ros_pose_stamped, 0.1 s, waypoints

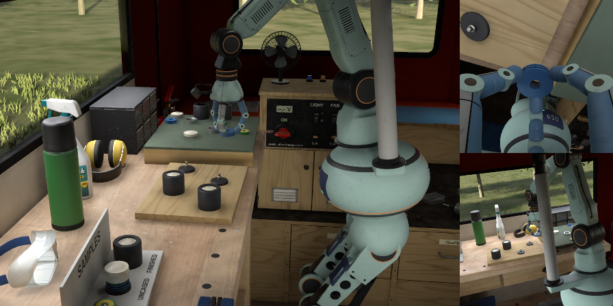R 356 155 140, 0 -1 -100, -19 -98 1, 37, tips 0 -27 147, 22 13 146, -23 13 146. Base. Camera 184 1693 609, 10 -94 -33, -99 -11 0
pose: {position: {x: 0.3557, y: 0.1547, z: 0.1402}, orientation: {x: 0.995, y: -0.097, z: -0.001, w: 0.007}}
gripper: {position: 0.0367}
thumb: {thumb_x: 0.0000, thumb_y: -0.0269, thumb_z: 0.1465}
index: {index_x: 0.0222, index_y: 0.0128, index_z: 0.1463}
middle: {middle_x: -0.0231, middle_y: 0.0129, middle_z: 0.1461}
base: {forward: 0.0000, left: 0.0000, turn_left: 0.000}

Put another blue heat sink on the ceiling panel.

pose: {position: {x: 0.3659, y: 0.2482, z: 0.1162}, orientation: {x: 0.992, y: -0.125, z: 0.000, w: 0.002}}
gripper: {position: 0.0219}
thumb: {thumb_x: 0.0000, thumb_y: -0.0177, thumb_z: 0.1432}
index: {index_x: 0.0123, index_y: 0.0065, index_z: 0.1424}
middle: {middle_x: -0.0131, middle_y: 0.0056, middle_z: 0.1415}
base: {forward: 0.0000, left: 0.0004, turn_left: 0.001}
